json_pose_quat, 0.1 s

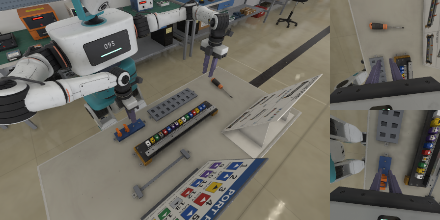R 308 -68 86, 1 0 -100, 99 -12 1, 22. L 420 392 183, 0 0 -100, 99 -12 0, 32. Base. Camera 750 -260 679, -47 45 -76, 70 71 -1
{"right": {"position": [0.308, -0.068, 0.086], "rotation": [0.002, 0.749, 0.663, 0.003], "gripper": 0.022}, "left": {"position": [0.420, 0.392, 0.183], "rotation": [0.000, 0.747, 0.665, 0.000], "gripper": 0.032}, "base": [0.000, 0.000, 0.000]}

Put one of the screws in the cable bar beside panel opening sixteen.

{"right": {"position": [0.304, -0.070, 0.060], "rotation": [0.000, 0.749, 0.662, 0.000]}, "left": {"position": [0.421, 0.392, 0.182]}}
